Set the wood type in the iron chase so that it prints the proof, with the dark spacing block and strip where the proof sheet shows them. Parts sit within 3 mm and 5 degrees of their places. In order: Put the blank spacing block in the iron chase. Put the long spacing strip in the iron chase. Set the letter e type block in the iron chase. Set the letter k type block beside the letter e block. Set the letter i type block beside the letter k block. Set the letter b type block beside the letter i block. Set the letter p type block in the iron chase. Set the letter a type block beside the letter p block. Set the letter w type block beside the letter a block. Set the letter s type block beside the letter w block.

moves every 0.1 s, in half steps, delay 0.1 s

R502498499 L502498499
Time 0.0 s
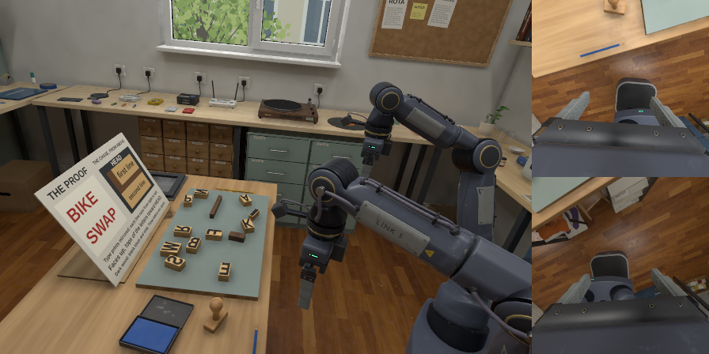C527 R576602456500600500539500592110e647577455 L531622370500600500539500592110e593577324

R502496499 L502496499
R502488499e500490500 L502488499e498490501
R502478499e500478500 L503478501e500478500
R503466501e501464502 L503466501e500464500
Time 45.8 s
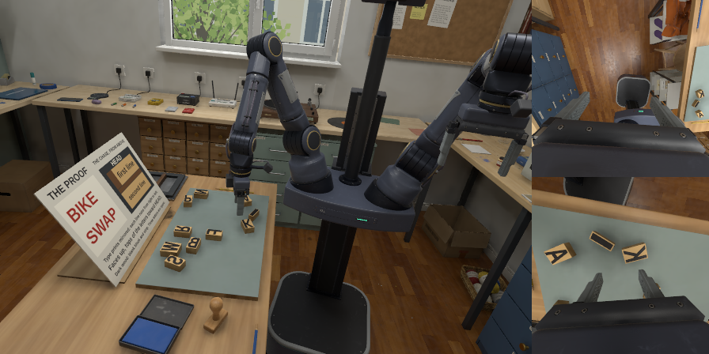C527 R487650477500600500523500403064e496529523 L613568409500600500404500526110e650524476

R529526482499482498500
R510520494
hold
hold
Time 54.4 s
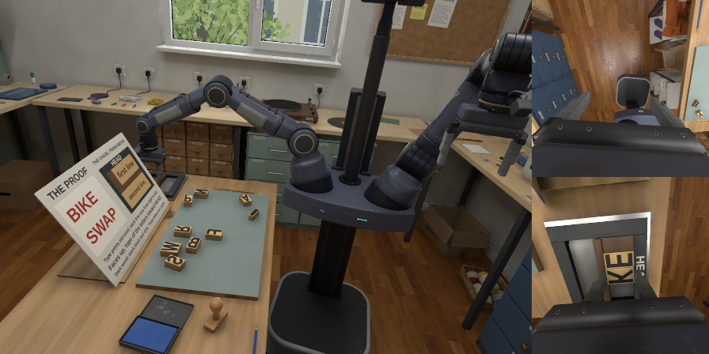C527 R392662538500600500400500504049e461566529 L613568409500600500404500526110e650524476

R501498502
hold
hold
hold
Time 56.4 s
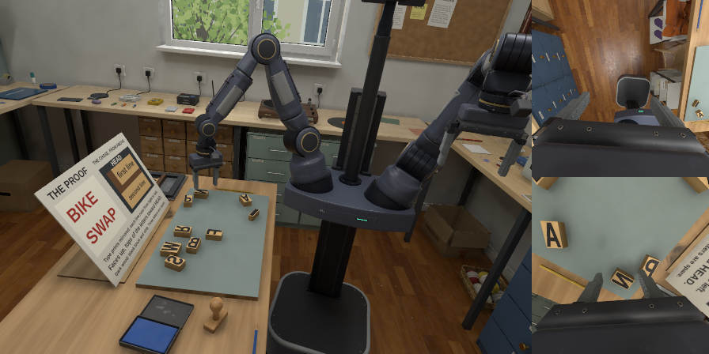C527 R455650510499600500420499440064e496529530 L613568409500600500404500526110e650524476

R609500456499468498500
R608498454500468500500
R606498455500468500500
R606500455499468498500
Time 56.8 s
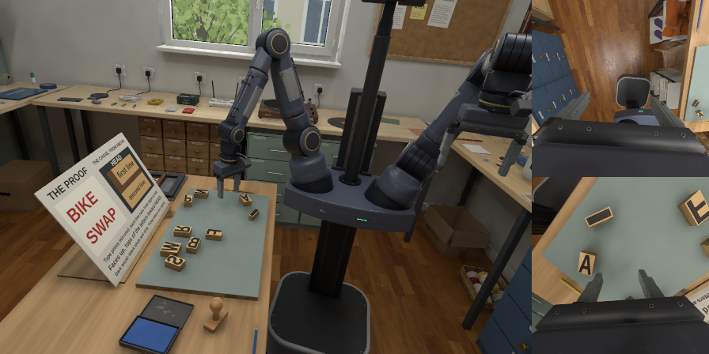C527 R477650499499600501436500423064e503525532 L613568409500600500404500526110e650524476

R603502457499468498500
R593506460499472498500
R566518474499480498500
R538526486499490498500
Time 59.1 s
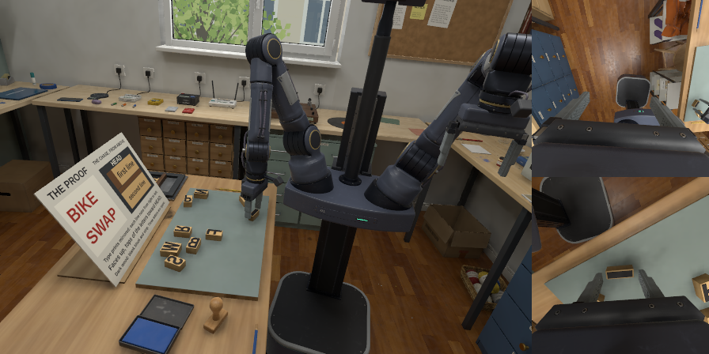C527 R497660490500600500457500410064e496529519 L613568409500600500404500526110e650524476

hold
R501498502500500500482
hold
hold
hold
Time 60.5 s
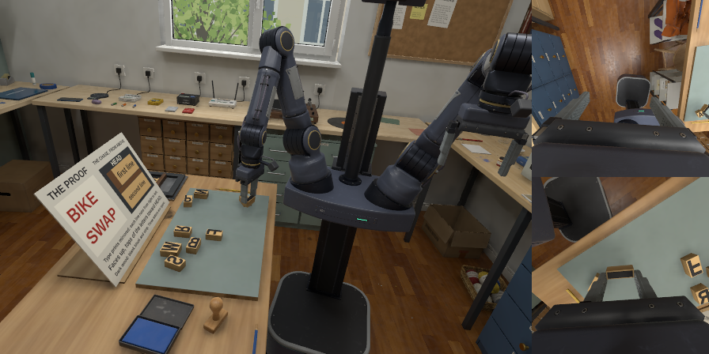C527 R493648492500600500452500412049e507524534 L613568409500600500404500526110e650524476

R401500553500530500500
R400498555500532500500
R404498553500532500500
R402498554501532502500
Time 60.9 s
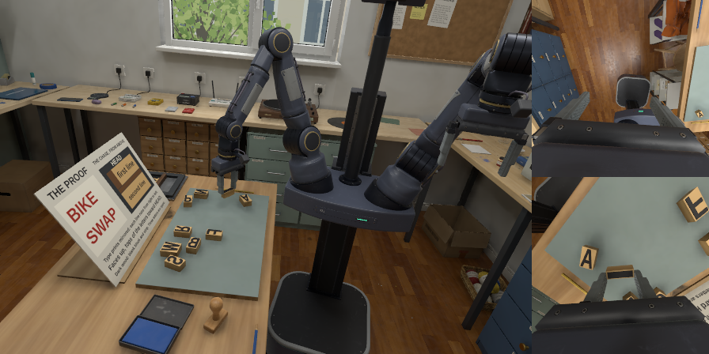C527 R470648504501600500432500426049e505525533 L613568409500600500404500526110e650524476

R403500552501530502500
R403500552501530502500
R402498554501532502500
R402498554501532502500
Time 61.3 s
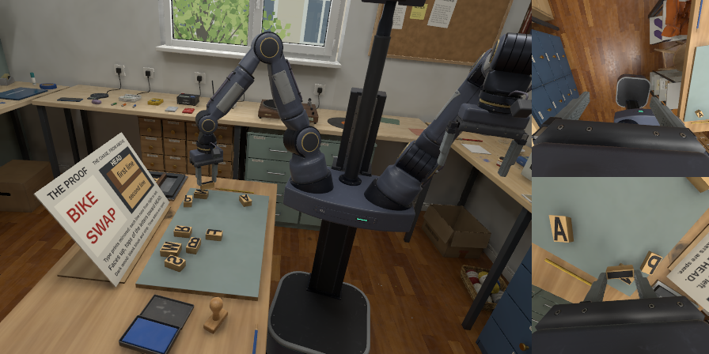C527 R450648515500600500418500443049e497528530 L613568409500600500404500526110e650524476

R402498554498530501500
R403500552498530501500
R404498553501530502500
R405498552501532502500
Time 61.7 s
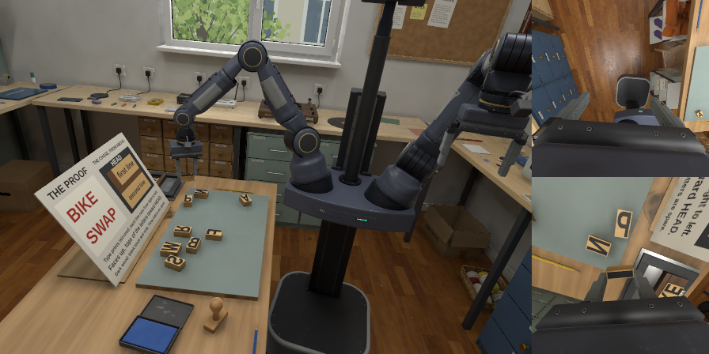C527 R429648526500600500407500463049e486535528 L613568409500600500404500526110e650524476

R405498552501530502500
R404498553500530500500
R403500552500530500500
R412506548499530503500
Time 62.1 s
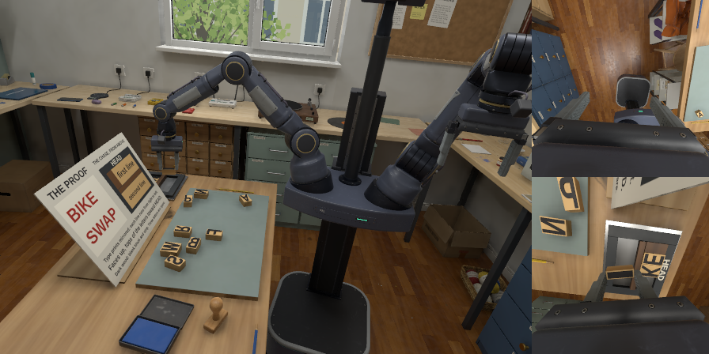C527 R409648537501600500401501485049e474547528 L613568409500600500404500526110e650524476

R423514542499526503500
R449524528501516502500
R478530513501508502500
R494520506
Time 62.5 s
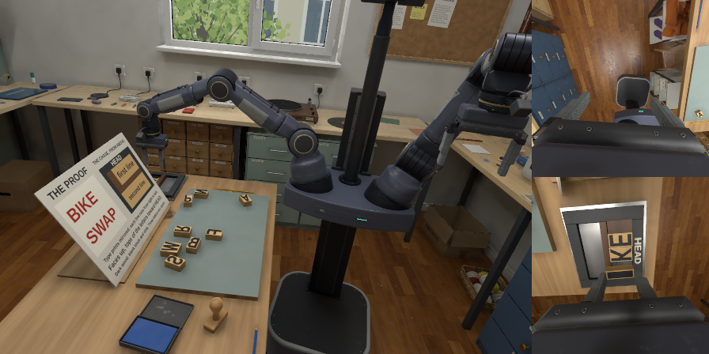C527 R394650545501600500400501502049e463561531 L613568409500600500404500526110e650524476

hold
hold
R503498501
hold
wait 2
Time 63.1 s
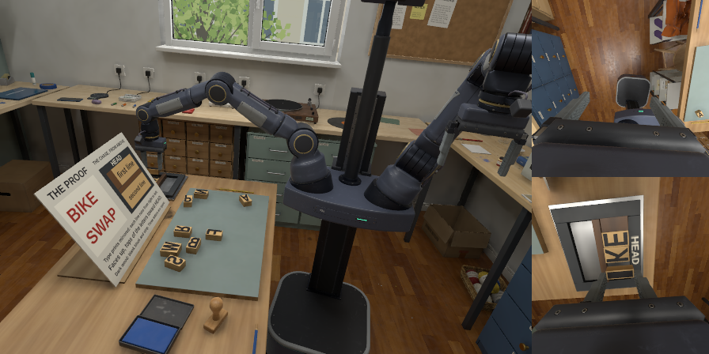C527 R392654546500600500400500504049e462563531 L613568409500600500404500526110e650524476

R504496500
hold
hold
hold
R501506502
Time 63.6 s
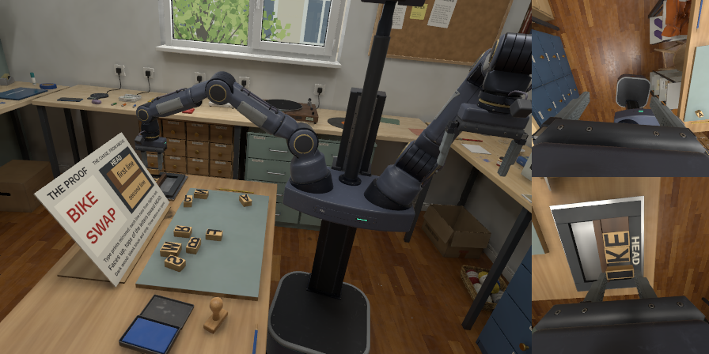C527 R392654546500600500400500504049e462563531 L613568409500600500404500526110e650524476

R502514503
R502520503
R503516501
R506512499
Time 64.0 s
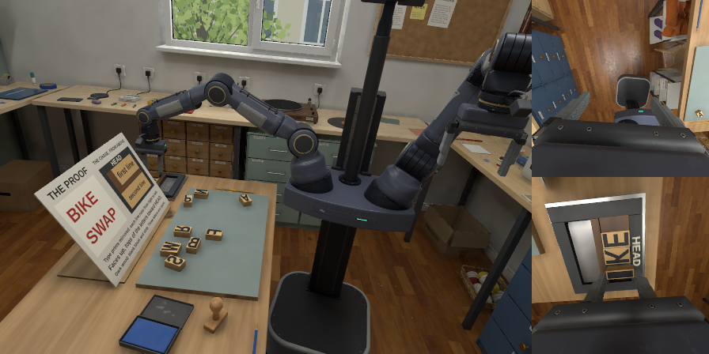C527 R392657546500600500400500504049e462564531 L613568409500600500404500526110e650524476

R508508498
R506504499
R504502500
R503504501
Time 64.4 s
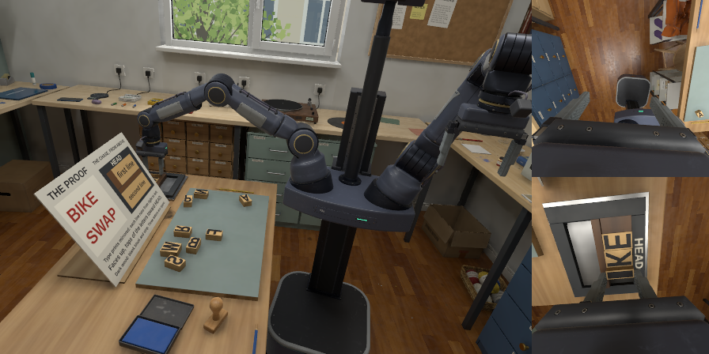C527 R393659546500600500400500504049e461565531 L613568409500600500404500526110e650524476

R503508501
R503510501
R501510502
R501506502
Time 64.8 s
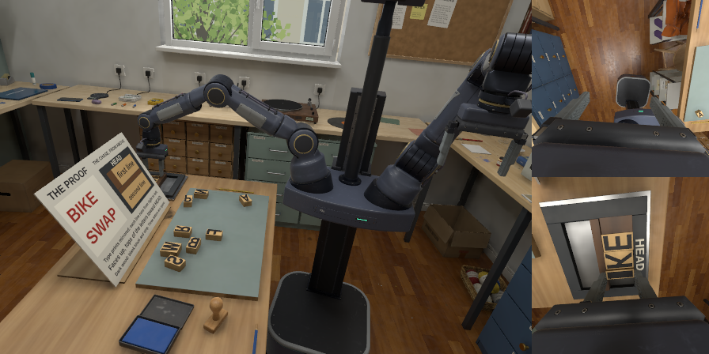C527 R393661546500600500400500504049e461566531 L613568409500600500404500526110e650524476

R501502502
R503500501
hold
hold
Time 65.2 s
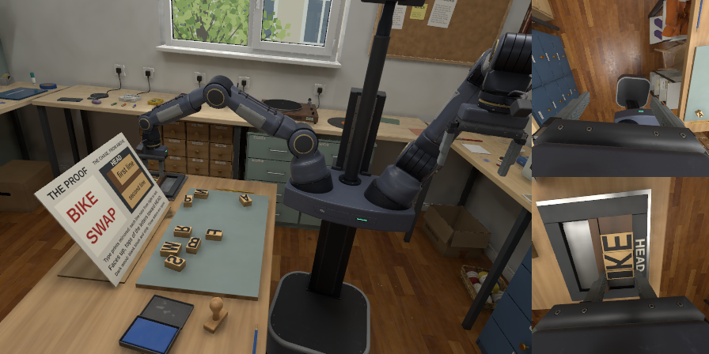C527 R393662546500600500400500504049e461566531 L613568409500600500404500526110e650524476

hold
R501498502500500500505
hold
hold
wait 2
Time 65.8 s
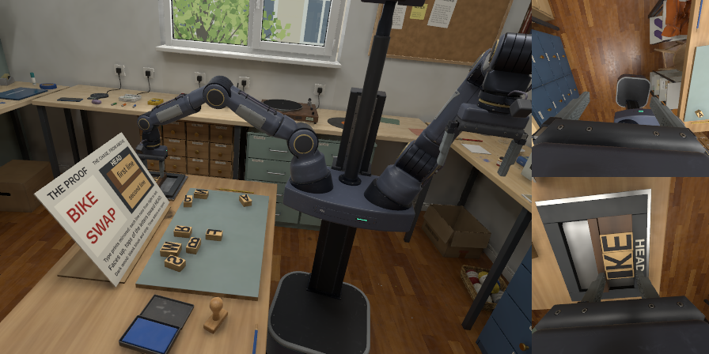C527 R393662546500600500400500504054e460567531 L613568409500600500404500526110e650524476

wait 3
R503480501
R506460499
R521440488498508501500
R542440473500518500510
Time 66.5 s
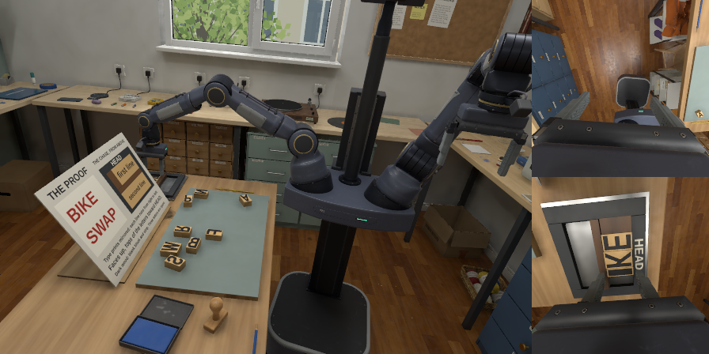C527 R393660546500600500400500504054e462564531 L613568409500600500404500526110e650524476

R564456455500528500500
R582482439500536500500
R587496431500540500500
R587498424499542498500
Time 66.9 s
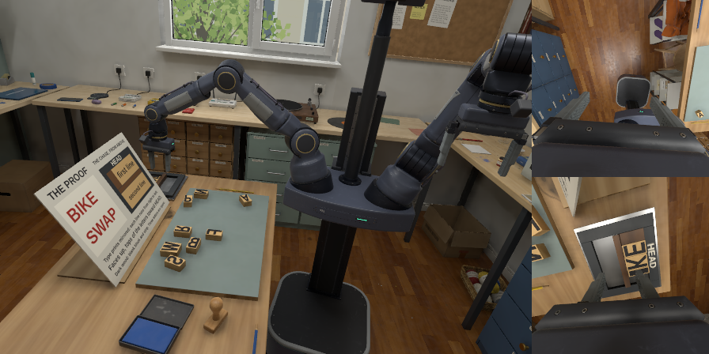C527 R404650536499600500403499522054e471550526 L613568409500600500404500526110e650524476

R579498422499542498500
R576498417500544500500
R570498414500544500500
R567498410499544498500
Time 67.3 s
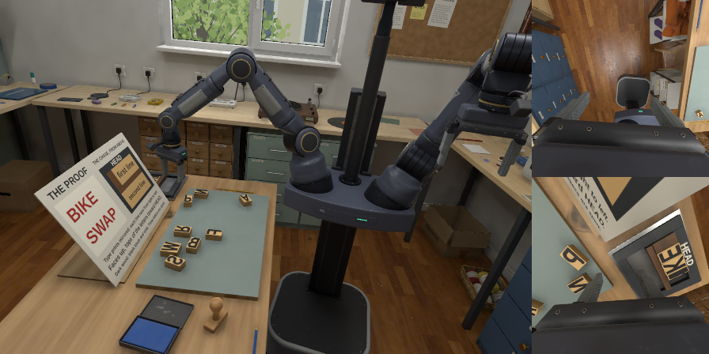C527 R421650519499600500414499551064e481540520 L613568409500600500404500526110e650524476

R563500406499544498500
R557498405500542500500
R552498404500542500500
R551498399500544500500e528498446
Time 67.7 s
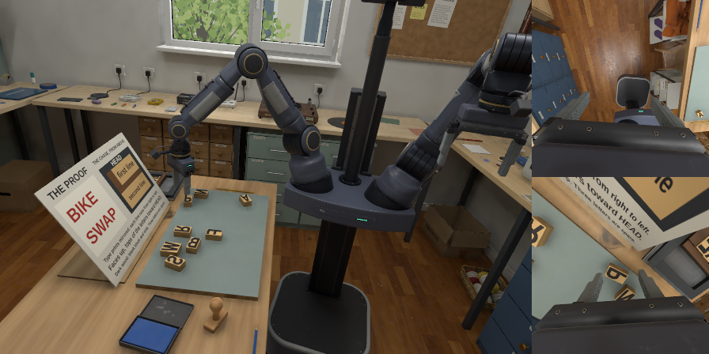C527 R433650500500600500434500575064e488536513 L613568409500600500404500526110e650524476

R545500400500544500500
R545498396499544498500
R541498398499542498500
R542498400500542500500
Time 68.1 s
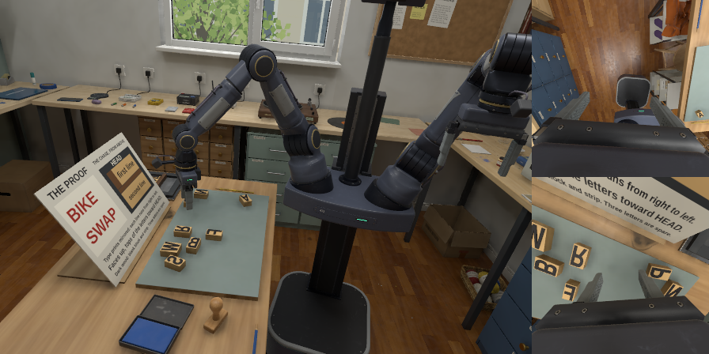C527 R443650478500600500461500592064e493536501 L613568409500600500404500526110e650524476

R542498395498544501500
R540498399498542501500
R538502405500540500500
R534506412500536500500
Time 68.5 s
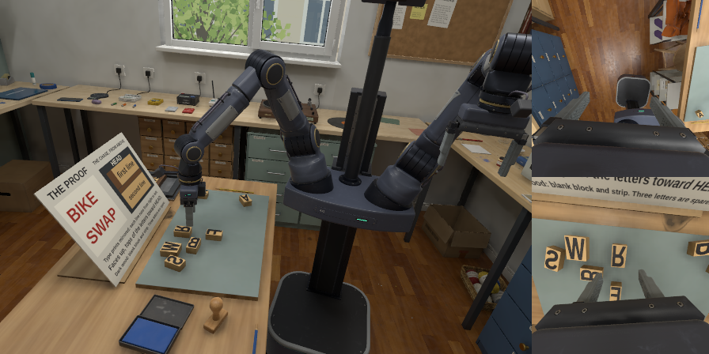C527 R451650456500600500491500600064e499539489 L613568409500600500404500526110e650524476

R522518440498524501500
R514526468497514499500
R507518491
R502506499
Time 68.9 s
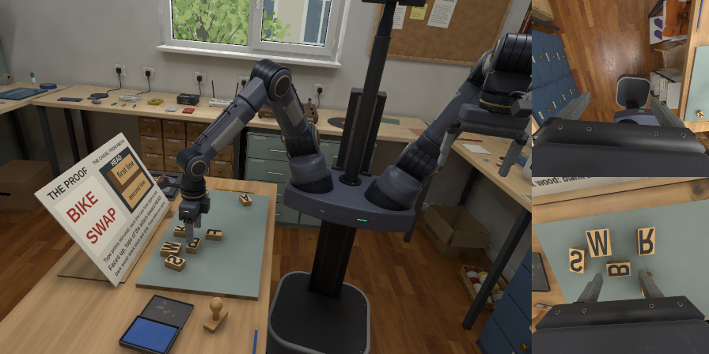C527 R456654442500600500510500600064e503544479 L613568408500600500404500526110e650524476

hold
hold
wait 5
R499510503
R499522503
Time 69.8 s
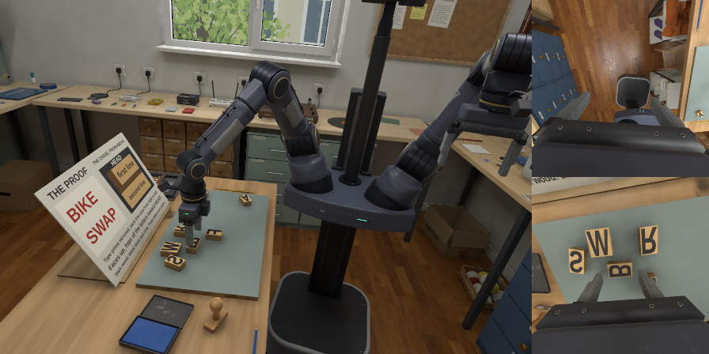C527 R456655442500600500510500599064e502544479 L613568409500600500404500526110e650524476

R501526502
R501522502
R501514502
R501506502500502500500
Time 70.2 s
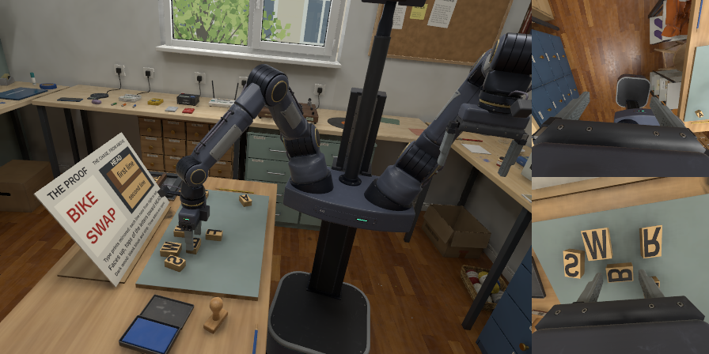C527 R456659442500600500510500599064e501547477 L613568409500600500404500526110e650524476

hold
hold
hold
R501498502500500500482
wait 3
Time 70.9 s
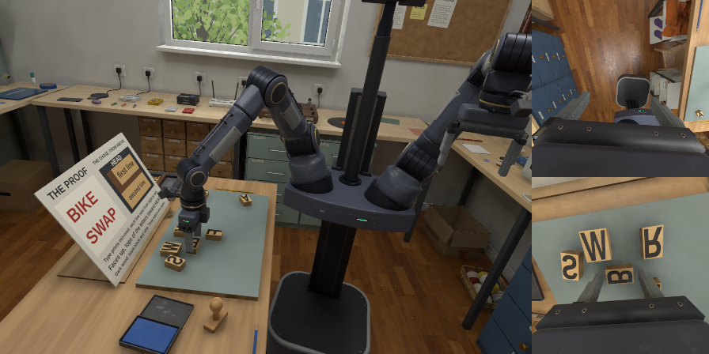C527 R456660442500600500511500599064e501547476 L613568409500600500404500526110e650524476

hold
hold
hold
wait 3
R501482502
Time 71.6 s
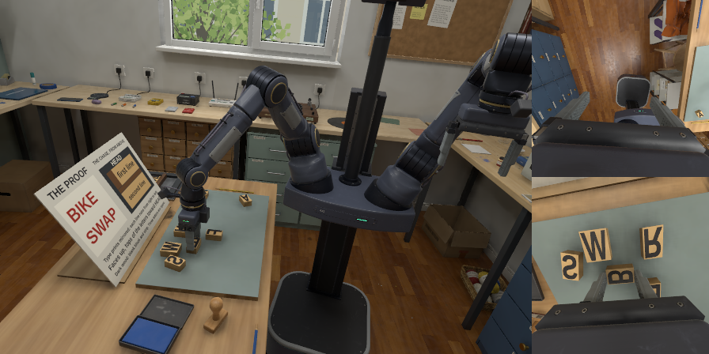C527 R456660442500600500511500599049e501547476 L613568409500600500404500526110e650524476

R500462504500498500500
R496440516500494500500
R488432535500486500500
R478450565500476500500
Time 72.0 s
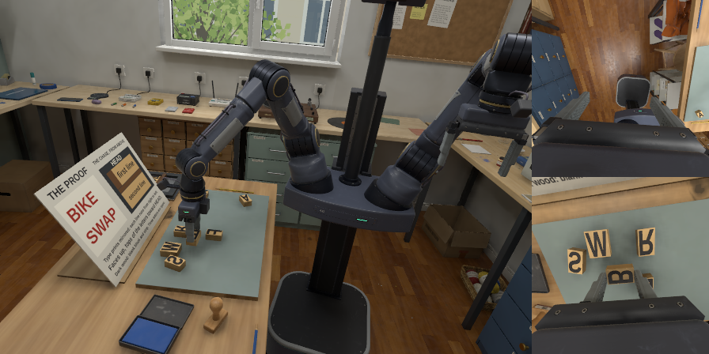C527 R455652444500600500508500600049e502544480 L613568408500600500404500526110e650524476

R470480590500466500500
R462496604500460500500
R462498604500460500500
R464498603501460502500
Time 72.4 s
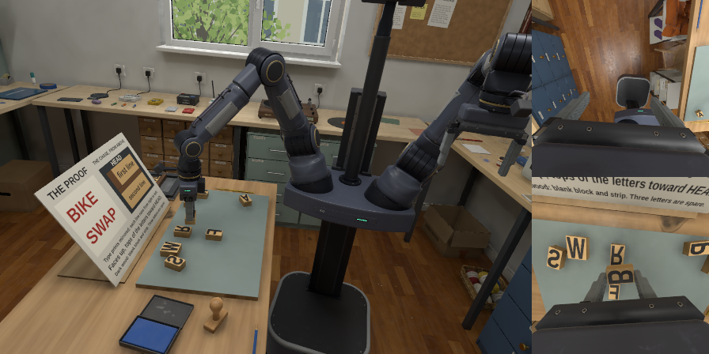C527 R448647462500600500483500599049e499537493 L613568409500600500404500526110e650524476

R465498605501460502500
R464498603500460500500
R461498603502460499500
R459498602502460499500
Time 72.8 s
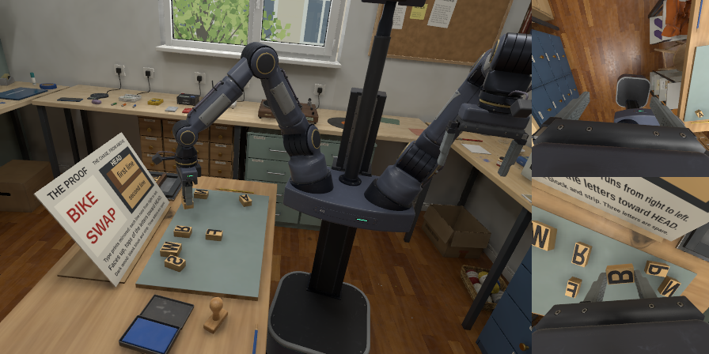C527 R441647484500600500456500590049e494534505 L613568409500600500404500526110e650524476

R456498601500460500500
R455498600500460500500
R451498602501458502500
R447498595501460502500
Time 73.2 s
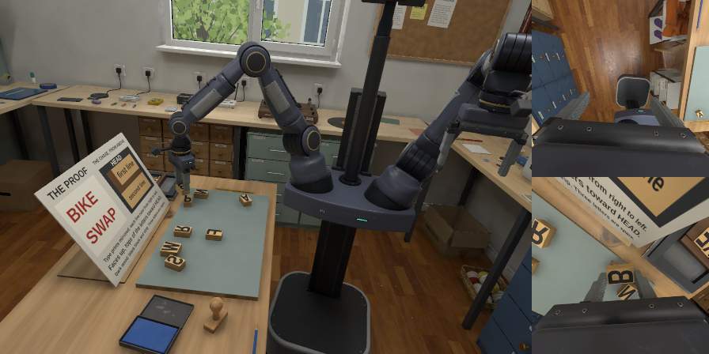C527 R432647505501600500432500573049e489535514 L613568409500600500404500526110e650524476

R445498594500460500500
R441498592500458500500
R437498589498458501500
R432498585499460503500
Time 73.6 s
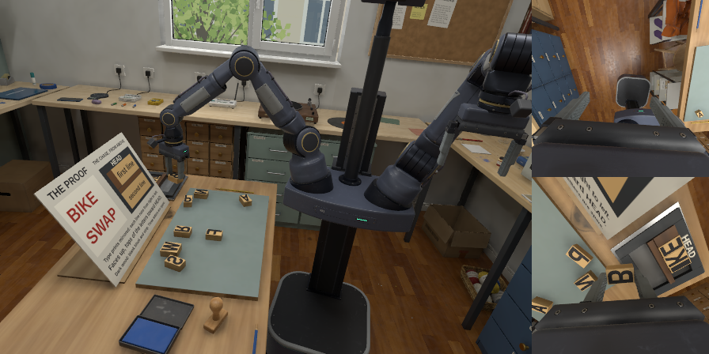C527 R420647524500600500413500550049e482539520 L613568409500600500404500526110e650524476

R427498581501460502500
R423498574501460502500
R421500571500462500500
R427506565500466500500
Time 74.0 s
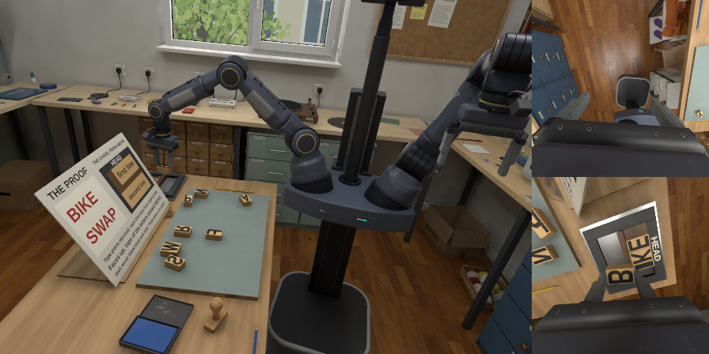C527 R404647541500600500403500523049e472549526 L613568409500600500404500526110e650524476

R435516558501470502500
R457526537499480503500
R481530519499490503500
R496518505
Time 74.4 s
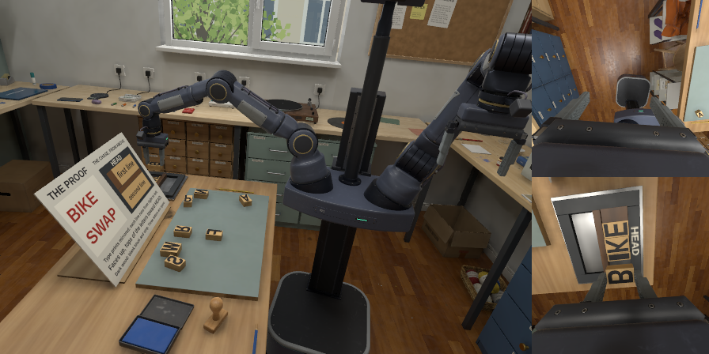C527 R392652551500600500400500505049e463562533 L613568409500600500404500526110e650524476

R501506502
R503498501500500500500
hold
R503500501
R503506501
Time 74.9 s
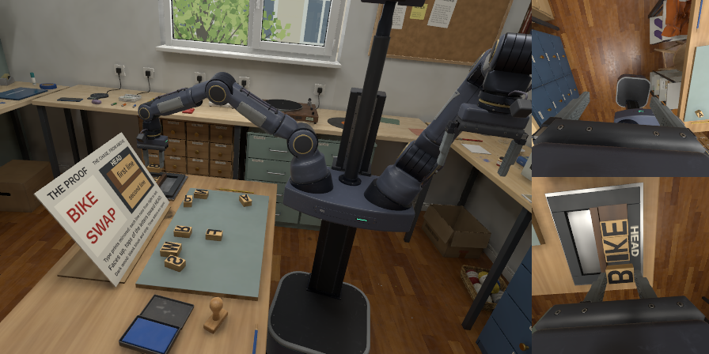C527 R392654551500600500400500504049e462564533 L613568409500600500404500526110e650524476

R503514501
R504518502
R504516502
R504512500
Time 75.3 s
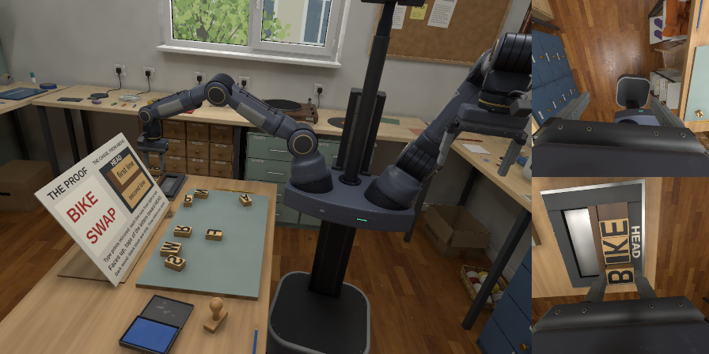C527 R392657551500600500400500504049e461565533 L613568409500600500404500526110e650524476

R507508496
R507504496
R504502500
R503506501
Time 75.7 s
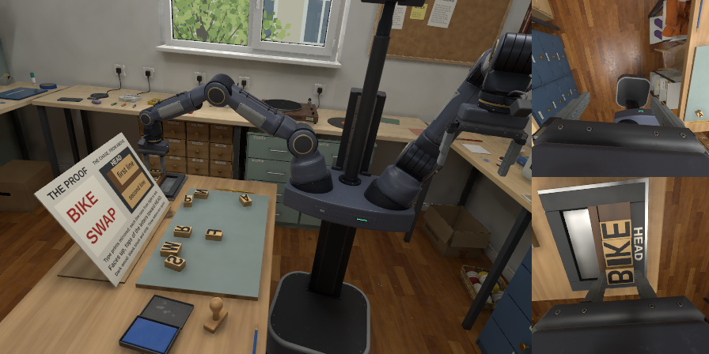C527 R393659550500600500400500504049e461565533 L613568409500600500404500526110e650524476

R503508501
R501510502
R501508502
R501506502
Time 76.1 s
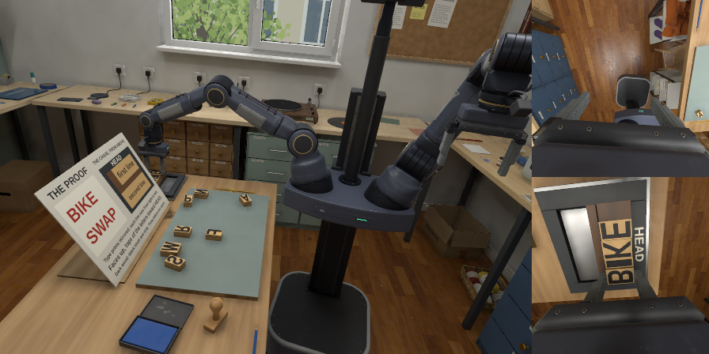C527 R393661550500600500400500504049e461566533 L613568409500600500404500526110e650524476

R501502502
hold
hold
R503498501500500500510
R503498501500500500505
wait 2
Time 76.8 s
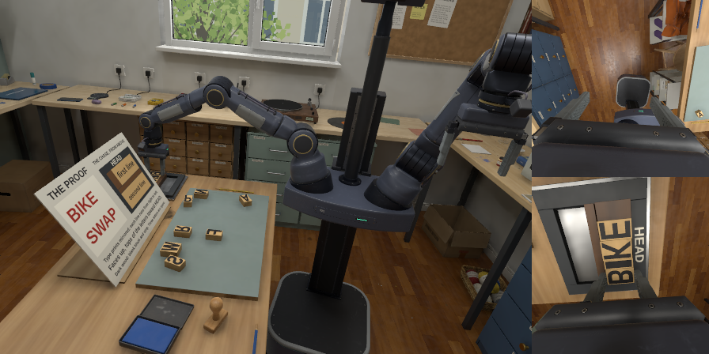C527 R393662550500600500400500504049e460567533 L613568409500600500404500526110e650524476

hold
hold
hold
hold
R501482502e503494493
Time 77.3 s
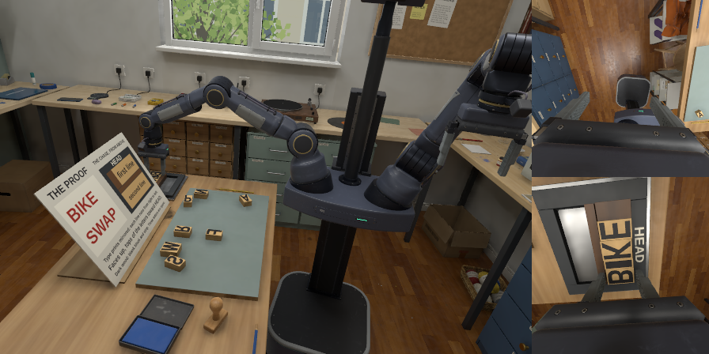C527 R393662550500600500400500504054e460567533 L613568409500600500404500526110e650524476

R504462500500498500500e508482493
R518442491500484500500e521458492
R538436482500468500510
R562456467500450500500
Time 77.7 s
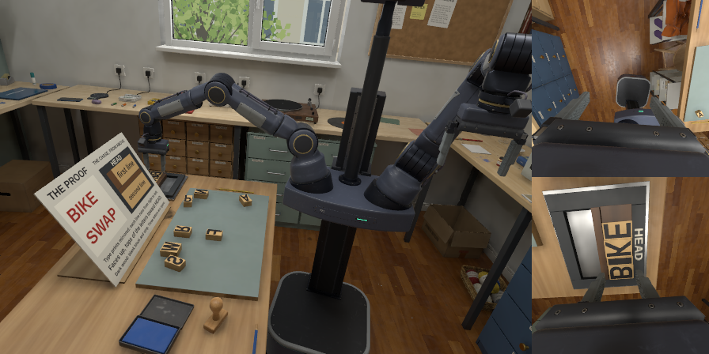C527 R394656549500600500400500500054e463563532 L613568409500600500404500526110e650524476

R577484454500434500500
R582498446499426498500
R578498444499426498500
R575498439500424500500
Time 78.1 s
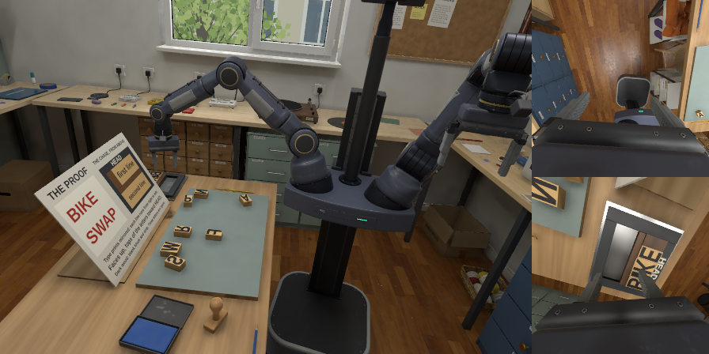C527 R408650540500600500409500458064e472548530 L613568409500600500404500526110e650524476

R575498434500424500500
R570498430500424500500
R565498430499426498500
R562498425499424498500
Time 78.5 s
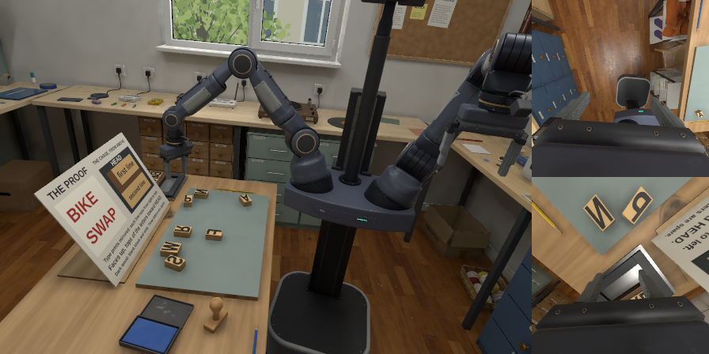C527 R422650527500600500445500417064e481539530 L613568409500600500404500526110e650524476

R558498421500424500500
R551500425500430500500
R542506435500442500500
R529518455499460498500
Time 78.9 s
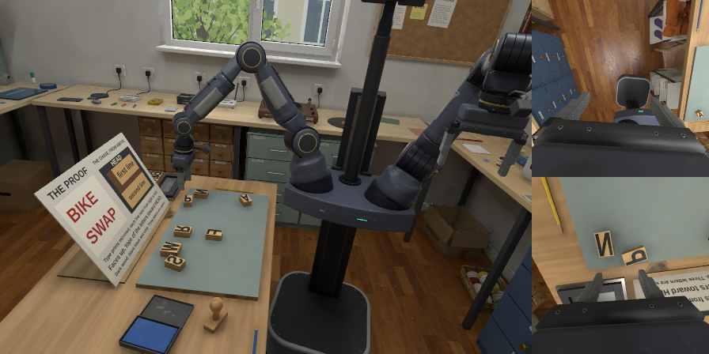C527 R434650510500600500495500400064e486536528 L613568409500600500404500526110e650524476

R516526476499478498500
R508520493
R503506498
hold
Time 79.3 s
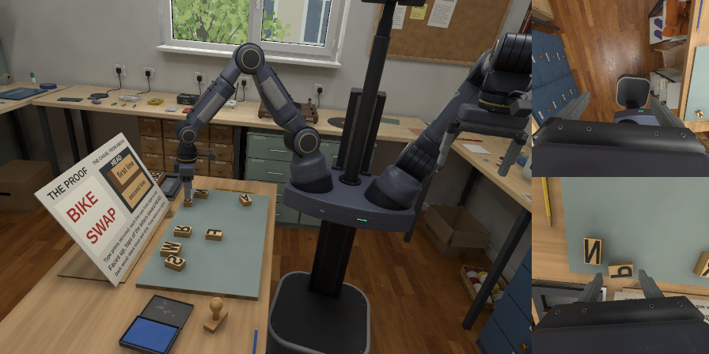C527 R438655504500600500516500401064e484537526 L613568409500600500404500526110e650524476

hold
hold
R499510503
R498520501499500503500
R498524501
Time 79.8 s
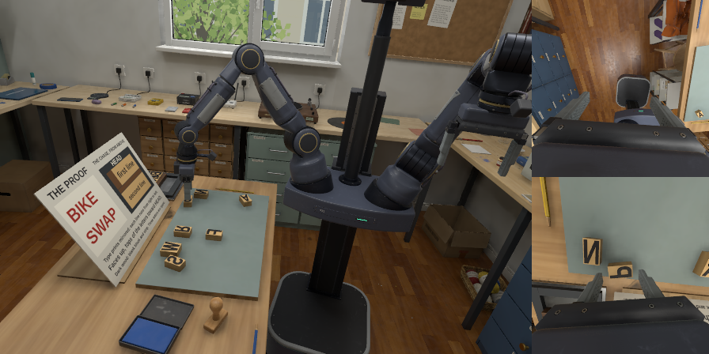C527 R437656503500600500515500401064e483538526 L613568409500600500404500526110e650524476

R500518500
R501512502500500500500
R501506502
R501502502
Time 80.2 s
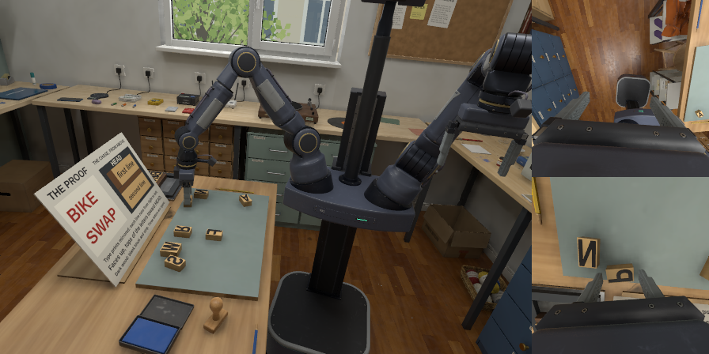C527 R437660503500600500515500401064e481540525 L613568409500600500404500526110e650524476

hold
hold
R503498501500500500482
hold
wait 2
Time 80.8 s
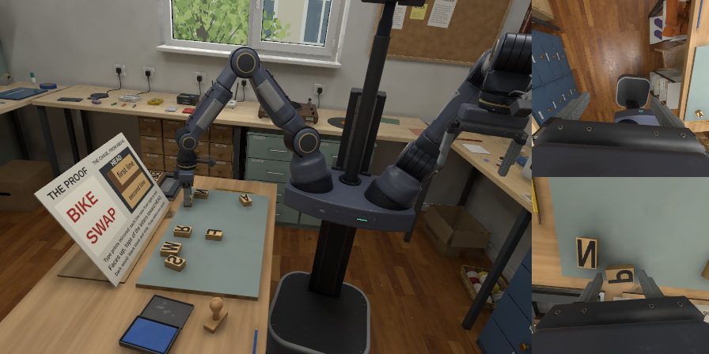C527 R437661503500600500515500401064e481540525 L613568409500600500404500526110e650524476

hold
hold
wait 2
R502480503
R500460504500502500500
